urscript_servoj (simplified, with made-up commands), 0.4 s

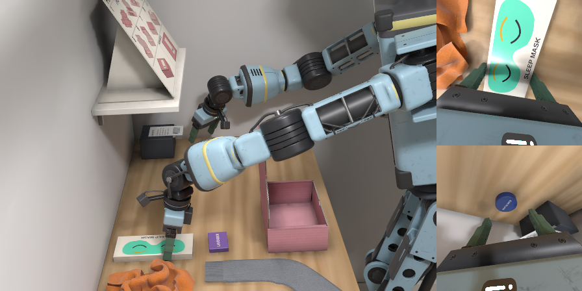R joints 62 11 -44 50 15 -74 60, 657 -240 840, 39 -26 -88, 54 84 0, 80. L joints 84 28 -109 47 88 -50 -143, 616 333 798, 22 5 -97, 21 -98 0, 90. Torso joints 504. Base. Camera 189 1580 1716, 20 -88 -44, -98 -20 -5
right: servoj([1.0863, 0.1871, -0.7709, 0.8719, 0.2572, -1.2874, 1.0541])
right: rq_move(69)
left: servoj([1.4719, 0.4933, -1.9023, 0.8268, 1.5432, -0.8700, -2.4993])
left: rq_move(47)
set_torso([0.504])
set_base([0.000, 0.000, 0.0000])

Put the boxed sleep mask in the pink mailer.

right: servoj([1.0853, 0.1879, -0.7708, 0.8747, 0.2572, -1.2887, 1.0547])
left: servoj([1.4985, 0.5205, -1.9049, 0.8820, 1.5286, -0.8870, -2.4716])
left: rq_move(54)
